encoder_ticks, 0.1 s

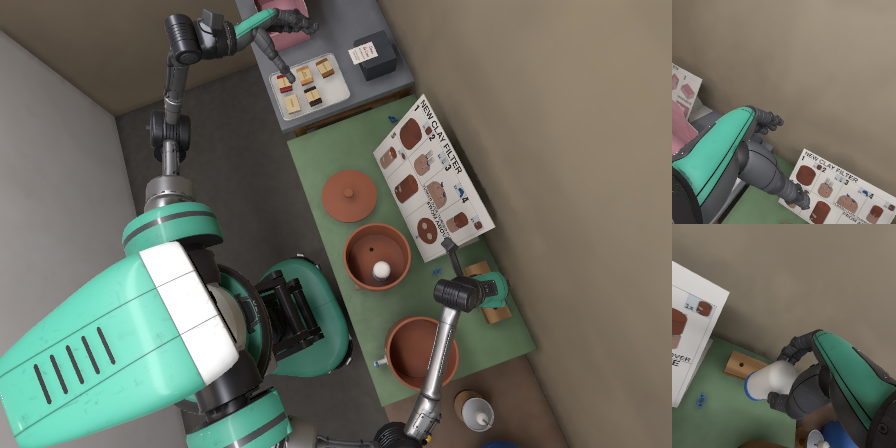R joints 78 39 -68 92 -137 85 -117, 613 -173 267, 1 0 -100, 96 -28 1, 41, tips 15 19 124, 24 75 125, 6 76 125, -10 43 56, -22 42 51. L joints 27 70 32 116 74 -87 73, 450 402 568, 56 -54 -63, -74 -66 -10, 96, tips 15 12 123, 21 -106 124, 4 -106 125, -13 -107 122, -28 -104 102. Torso joints 279. Base. Camera 342 -112 1191, 3 25 -97, 90 -43 -9
2941,2490,1279,3094,493,3015,722,41,15,19,124,24,75,125,6,76,125,-10,43,56,-22,42,51,2361,2849,2413,3368,2888,1063,2880,96,15,12,123,21,-106,124,4,-106,125,-13,-107,122,-28,-104,102,279,0,0,2048

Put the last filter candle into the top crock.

2967,2474,1288,3169,525,3079,737,27,17,47,116,22,60,122,6,62,121,-10,43,55,-21,41,52,2360,2848,2414,3369,2888,1062,2879,96,15,12,123,21,-106,124,4,-106,125,-13,-107,122,-28,-104,102,279,0,0,2048
